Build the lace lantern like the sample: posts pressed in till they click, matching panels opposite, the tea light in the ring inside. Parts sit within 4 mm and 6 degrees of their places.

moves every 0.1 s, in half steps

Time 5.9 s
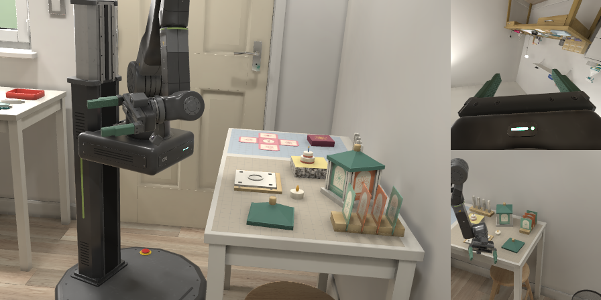C517 R426569520412507453547532418110e468477568

R501498503
B501497503
B502488510
B505476519
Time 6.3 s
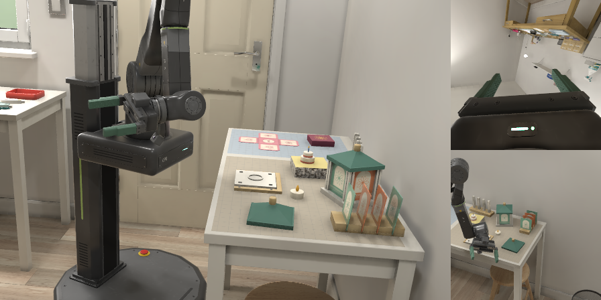C517 R428568518413507451549532419110e468477567

R498502496 B507464528
B510454536
B512447543
B513442548
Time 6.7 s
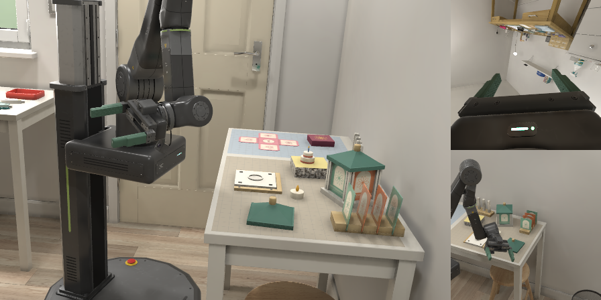C517 R437569497420507441558532425110e471477553

B514439550
B514438550
B514440549
B513444546
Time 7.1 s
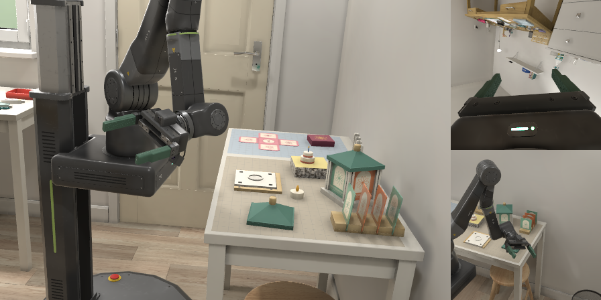C517 R452569473429507430568532435110e478477533

R500498504 B511450541
B508458534
B506468526
B504479517
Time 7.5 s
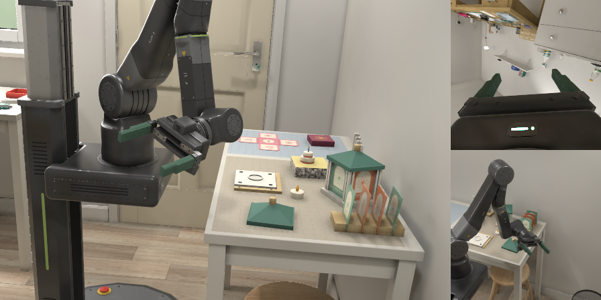C517 R464569459436507423574532441110e484477520

hold
hold
hold
hold
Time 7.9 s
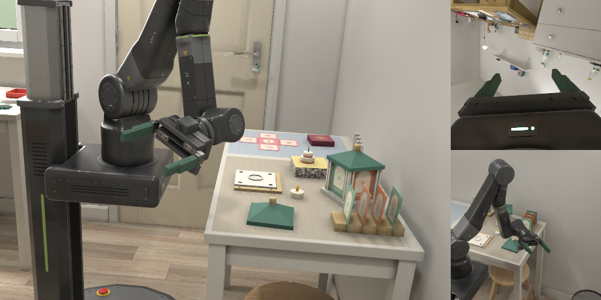C517 R464568459437507423575532442110e485477519

hold
hold
hold
R531500502493502484500
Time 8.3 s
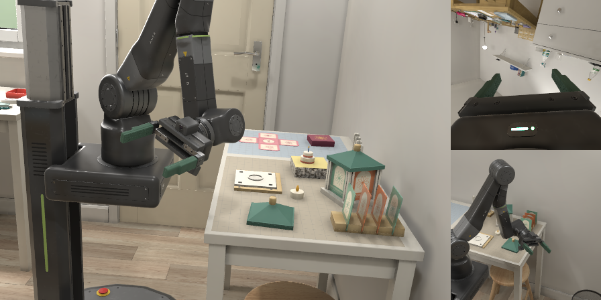C517 R465569458437508423575531441110e485477519

R568502503487504464500
R604506509482504449500
R623508516481506439460
R631508527484506437460
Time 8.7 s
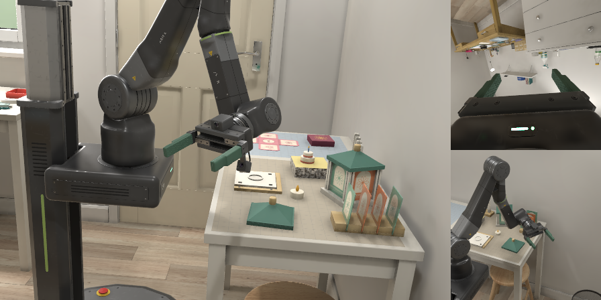C517 R489570461440523424577491437110e491476528

R632508537489506437460
R631508546493504438500
R629508554496504441460
R623506563499506443460
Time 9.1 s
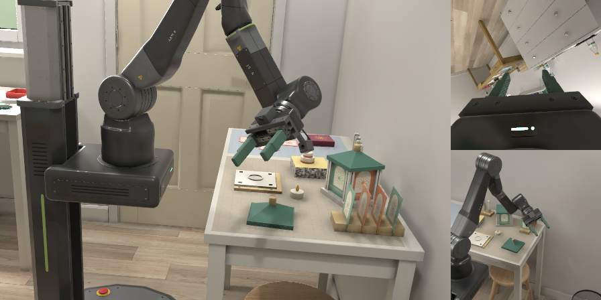C517 R518572471452544424562456435059e496475541

R620506568502506445462
R616502575506504448500
R613500580508504451500
R607498585512506453500
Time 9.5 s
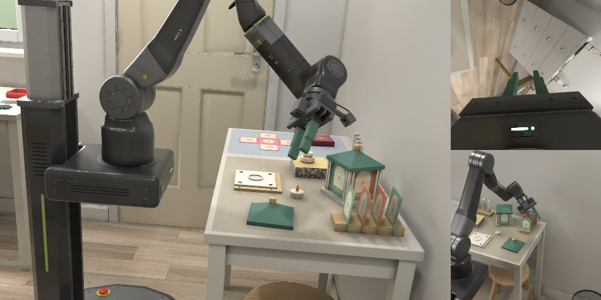C517 R544573488469563429538439430031e499475551

R606496592513506454500
R600492597514504457500
R595490602516504458500
R590486606519504460500
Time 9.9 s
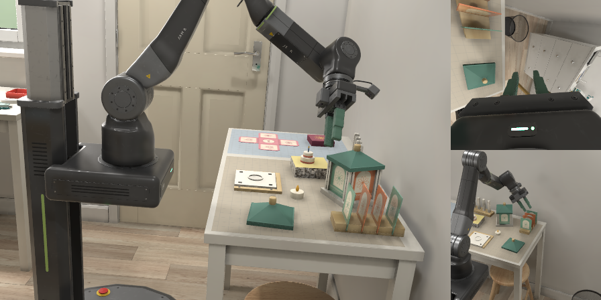C517 R566572510490577437515439422031e499474561

R587484608520504463500
R580480611522504464500
R575478615525504466500
R569474618526504469500
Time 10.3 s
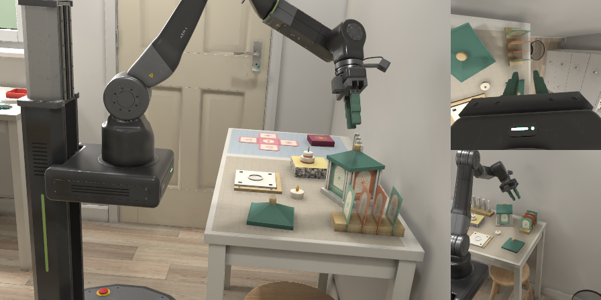C517 R584567535509587452498452413031e498473569

R565474621525504471500
R559470624525502473500
R553468625527502474500
R546464626529502475500
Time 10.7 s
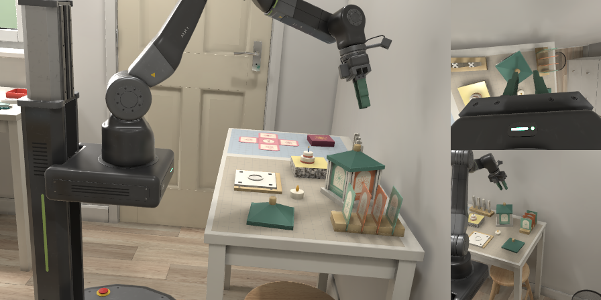C517 R597561563526591469487471405031e496473577

R540462627530502478500
R534458626531502479500
R527460619529502483500
R516466594523500486500
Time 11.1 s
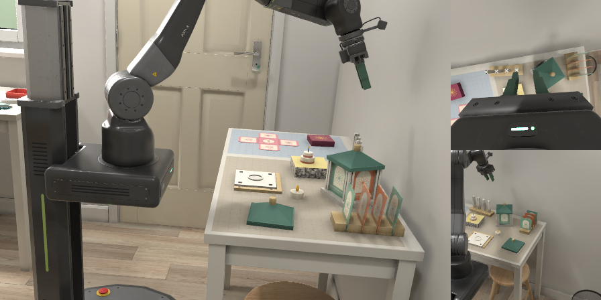C517 R604552590539591488483494402031e494472583

R510476564515500490500
R503486530509500496500
R500494507
hold
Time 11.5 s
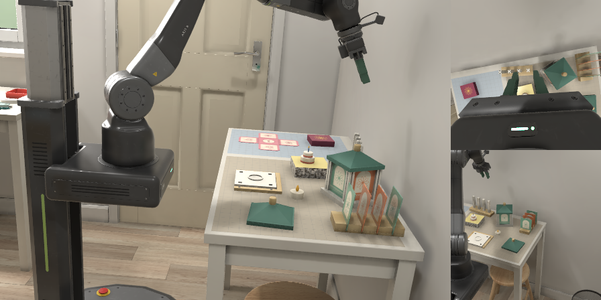C517 R605550597542591493483500401031e493472585

hold
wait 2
R495498497
hold
hold
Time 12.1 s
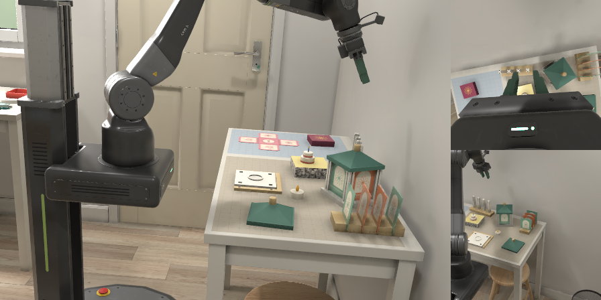C517 R605550596542591493483500401031e493472585

hold
hold
R497504498e500508500
R497518498e500520500
R498532499e500534500
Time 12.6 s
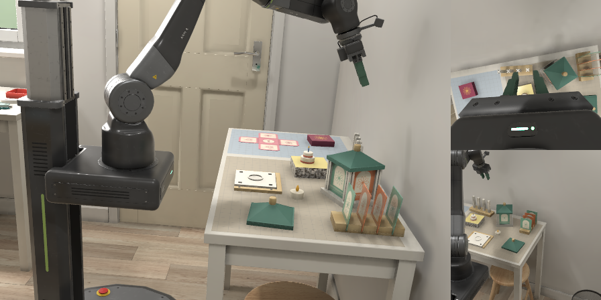C517 R605553596542591493483500401031e493474585

R498544499e502542501
R498550499e502544501
R498546499e502542501
R497542498e500540500
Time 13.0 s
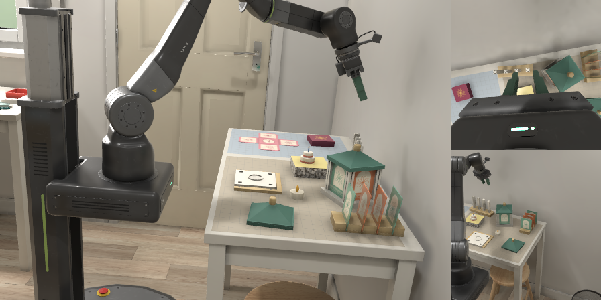C517 R605564596542591493483500401031e493483585

R497538498e500540500
R498536499e500540500
R498536499e500540500
R498536499e500540500
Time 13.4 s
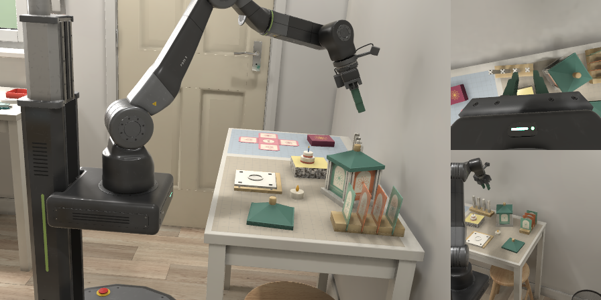C517 R605572596542591493483500401031e493492585

R498536499e500540500
R498536499e500540500
R497536498e500540500
R497530498e498538499
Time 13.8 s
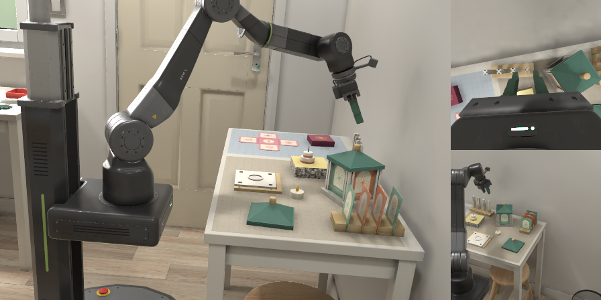C517 R605581596542591493483500401031e493501585

R498518499e498530499
hold
hold
hold
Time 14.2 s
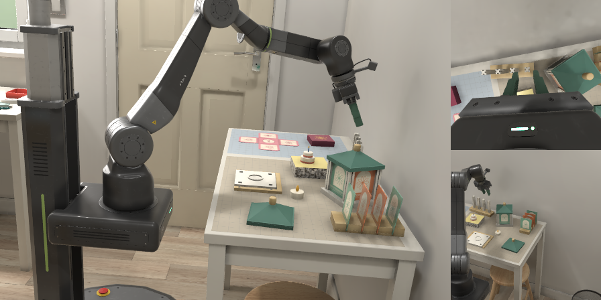C517 R605582596542591493483500401031e493504585

hold
hold
R506528494
R514558492499502497500
R517572491
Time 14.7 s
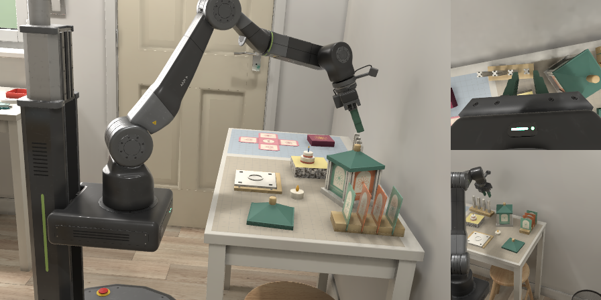C517 R607589595542590493482500402031e495506586

R513568494500502500500
R510562495
R509558496
R508552498
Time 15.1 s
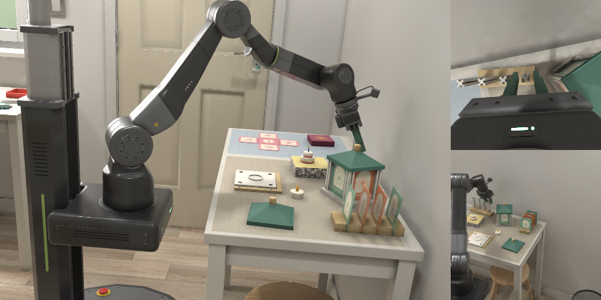C517 R609603594542590492482500402031e502511587

R507542497
R504524498
hold
hold
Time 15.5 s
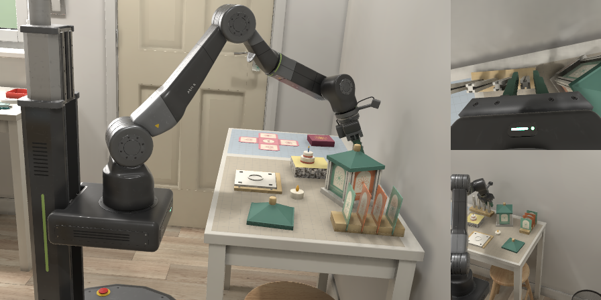C517 R611609594542590492482500402031e505514588

R497498498500500500469
hold
hold
hold
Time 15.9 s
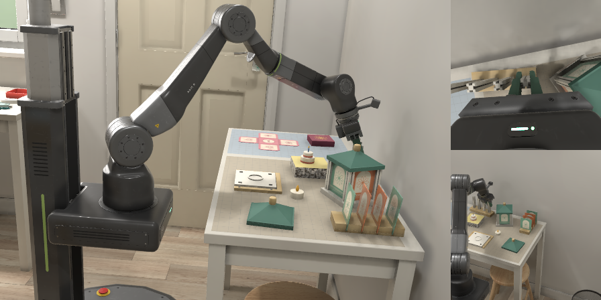C517 R611609594542590492482500402016e505514588

hold
hold
hold
hold
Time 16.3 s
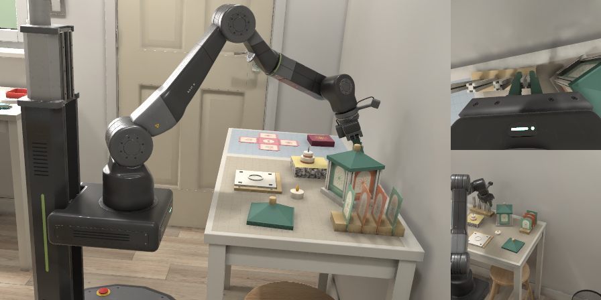C517 R611609594542590492482500402016e505514588

hold
R498476499
R497450498
R485424493
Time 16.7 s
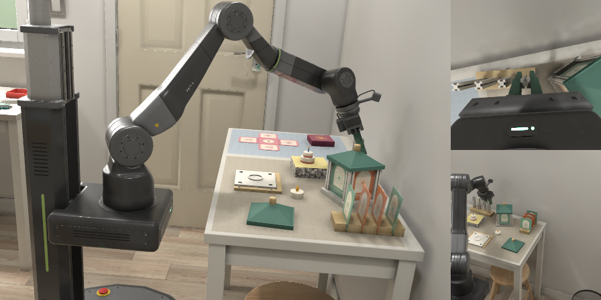C517 R610602594542590492482500402016e503512587

R471410490
R443414478500498500500
R419428468500496500500
R402452462500496500500
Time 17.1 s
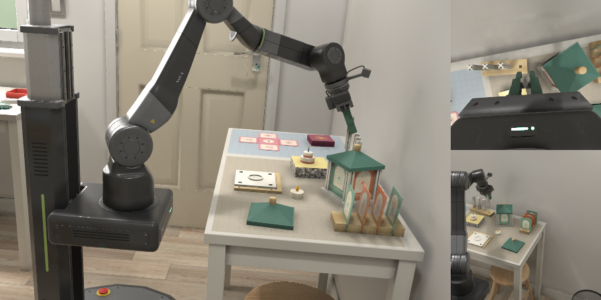C517 R597585589543590493484500401016e489501582

R394474459500496500500
R389492456500494500500
R389502456499494502500
R389512459499494502500
